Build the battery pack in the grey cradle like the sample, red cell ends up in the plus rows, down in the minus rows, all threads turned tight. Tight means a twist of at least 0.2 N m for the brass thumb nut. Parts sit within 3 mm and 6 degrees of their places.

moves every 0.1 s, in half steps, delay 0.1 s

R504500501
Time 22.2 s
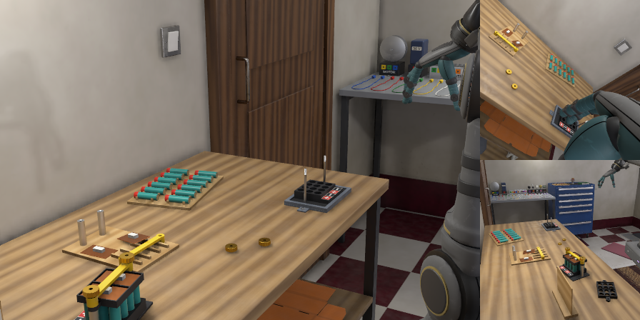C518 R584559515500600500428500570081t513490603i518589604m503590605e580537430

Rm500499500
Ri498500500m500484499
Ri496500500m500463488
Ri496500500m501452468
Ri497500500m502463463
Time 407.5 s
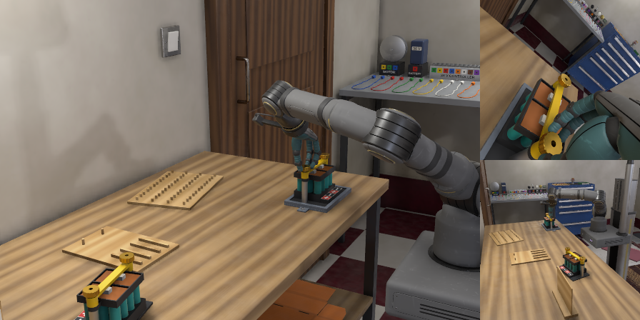C518 R537617602500600500565500576023t512521604i520557605m505557605e570575519

R500496500500366500500
R500498500502366501500i500502500
R499498502502368501500i500502500m500501500
R500500503502372501500
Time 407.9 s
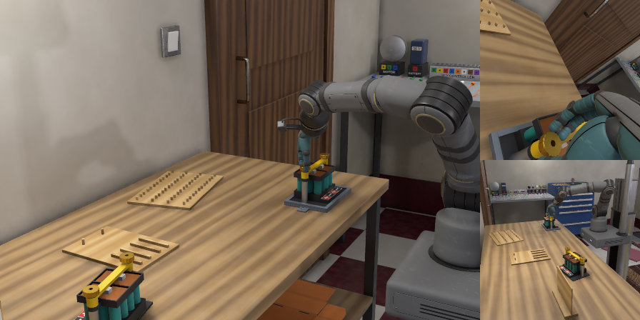C518 R537616602500600500490500599028t512519604i520559605m505560605e592559516

R500504503500378500500e606444609
R500506503501386498500
R500506503501392498500
R499500504501390498500
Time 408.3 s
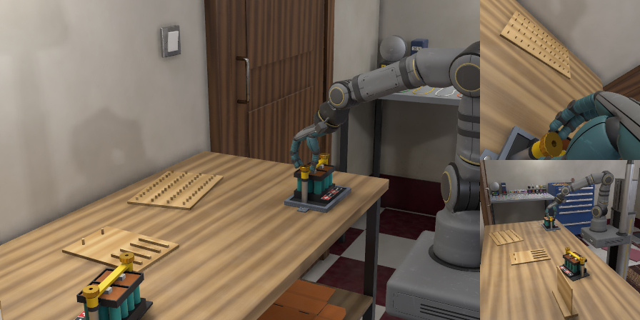C518 R537617602500600499425500566030t512518604i520561605m505560605e612547534

R499500504500382500500
R499498504500374500500
R500498503502368501500
R499498502502366501500
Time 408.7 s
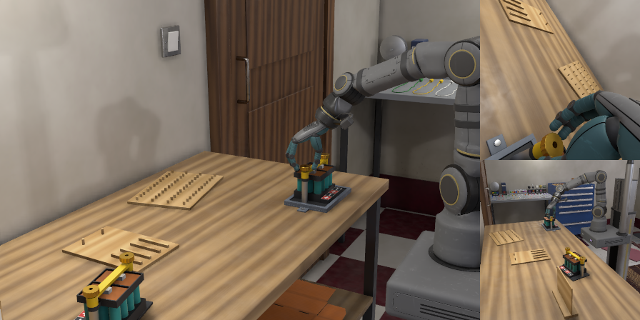C518 R537617602501600499401501513030t512518604i520561605m505560605e613546549

R499500502499366502500
R499500502499366502500e461546617
R502500501500368500500
R502500501500372500500
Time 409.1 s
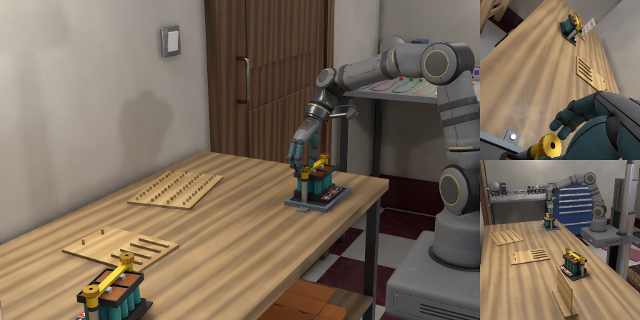C518 R537617602500600500429500429030t512518604i520561605m505560605e606551569

R502500501500378500500
R500500500498396499500
R500500500500420500500
R500500500501452498500
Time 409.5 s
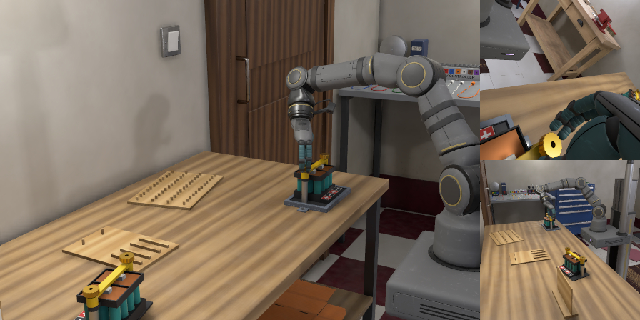C518 R537617602500600500496500400030t512518604i520561605m505560605e597561582

hold
hold
hold
Rt501503500i500498500m500498500
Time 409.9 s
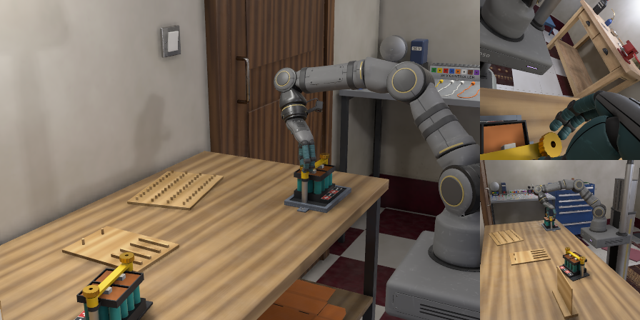C518 R537617602500600500517500401030t512518604i520561605m505560605e594564584

Rt501505500i500496500m500496500
Ri500496500
Rt500502500i500496500m500496500
Ri499500500m500501500
Rt500506499i499499500m500499500
Rt501512497i499497499m500497499
Rt501514496i500495498m500495498
R500498500499502502500i500496499
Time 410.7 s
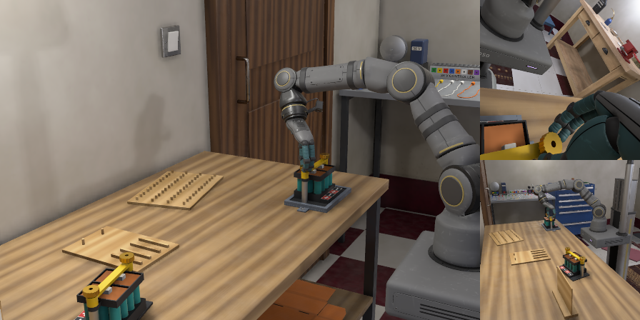C518 R537617602500600501517500401021t513523604i519556605m505556605e594564584

R501498498499518502500t501513497i500495499m500495499
R501498498500538500500
R501498498500568500500
R501498498500594500500i499495499
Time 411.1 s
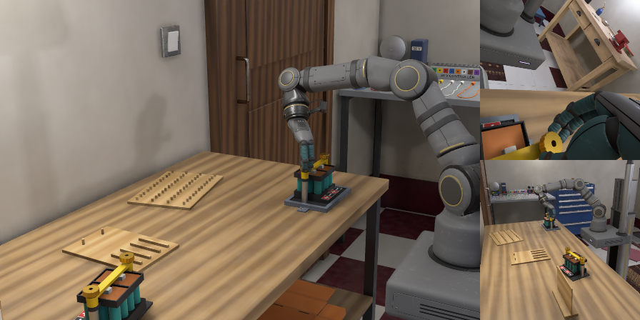C518 R537617602500600500503500400019t512523604i520555605m506555605e595563583

R500498500500616500500
R500498500500628500500
R498498499500632500500
R500498500499634502500t503513496
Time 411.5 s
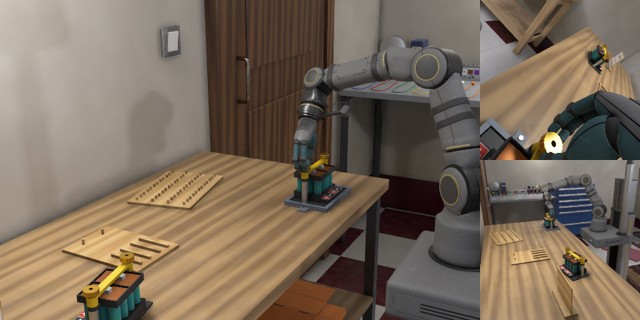C518 R537617602500600500447501415019t511523604i520555605m506555605e604554574

R500498500499634502500
R500498500500634500500
R500498500500632500500
R500498500500628500500
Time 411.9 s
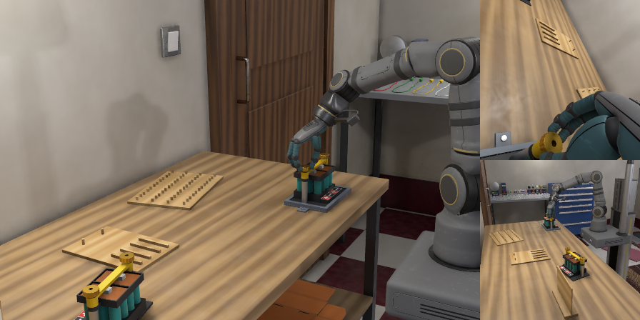C518 R537617602501600500400501490019t511524604i520555605m506556605e611547554

R500498500502618501500
R497498500502610501500t504512497m499494498e493506422
R497498500503604500500
R497496500500606500500
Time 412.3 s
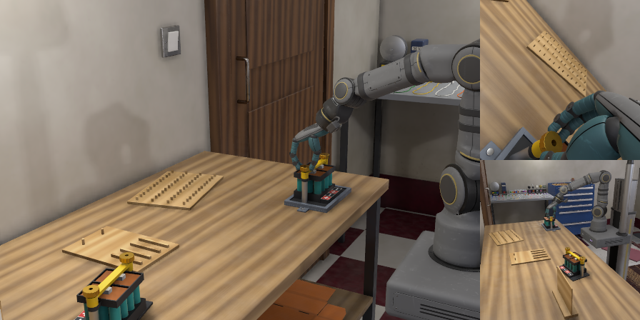C518 R537617602500600499414500551019t512524604i520556605m505556605e614546538

R497494500500614500500e417536409
R499496502500624500500
R499500502500632500500
R499502502500636500500
